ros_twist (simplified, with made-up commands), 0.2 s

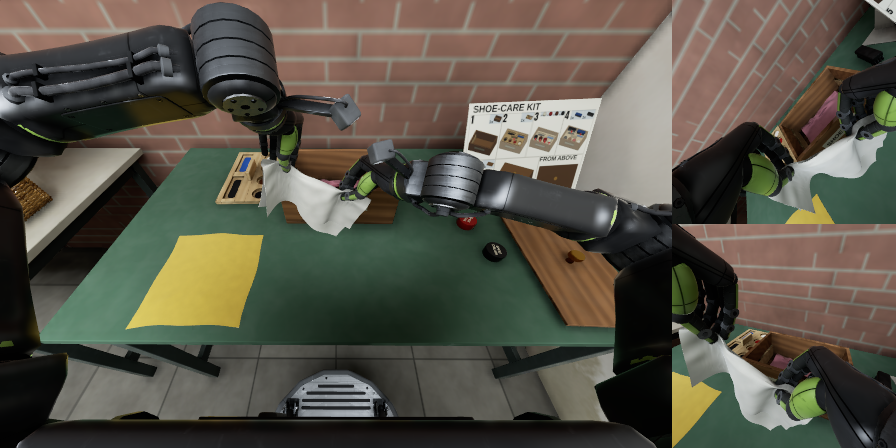R 459 -19 211, 11 59 -80, 98 5 17, 0, tips 16 42 122, 22 55 125, 4 55 124, -13 51 121, -28 53 109. L 461 91 286, 12 18 -98, -98 14 -9, 0, tips 16 -40 123, 21 -55 125, 4 -53 125, -12 -49 121, -27 -51 109. Base. Head 0 49. Camera 101 0 527, 66 0 -75, 0 -100 0

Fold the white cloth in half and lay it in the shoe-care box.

right_twist: {linear: {x: 0.033, y: -0.055, z: 0.069}, angular: {x: -0.44, y: -0.04, z: 0.00}}
right_gripper: {position: 0.000}
right_thumb: {thumb_x: 0.000, thumb_y: 0.000, thumb_z: 0.000}
right_index: {index_x: 0.000, index_y: 0.000, index_z: 0.000}
right_middle: {middle_x: 0.000, middle_y: 0.000, middle_z: 0.000}
right_ring: {ring_x: 0.000, ring_y: 0.000, ring_z: 0.000}
right_little: {little_x: 0.000, little_y: 0.000, little_z: 0.000}
left_twist: {linear: {x: 0.027, y: -0.016, z: 0.007}, angular: {x: -0.37, y: 0.01, z: 0.00}}
left_gripper: {position: 0.000}
left_thumb: {thumb_x: 0.000, thumb_y: 0.000, thumb_z: 0.000}
left_index: {index_x: 0.000, index_y: 0.000, index_z: 0.000}
left_middle: {middle_x: 0.000, middle_y: 0.000, middle_z: 0.000}
left_ring: {ring_x: 0.000, ring_y: 0.000, ring_z: 0.000}
left_little: {little_x: 0.000, little_y: 0.000, little_z: 0.000}
cmd_vel: {linear: {x: 0.000, y: 0.000}, angular: {z: 0.00}}
head: {pan: 0.00, tilt: 0.00}
